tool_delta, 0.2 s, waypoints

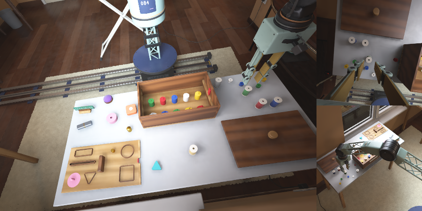R 352 518 440, -2 100 2, -99 -1 -12, 44. Camera 1363, -9 84 53, 99 10 0

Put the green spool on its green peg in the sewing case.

R501501508502502500500
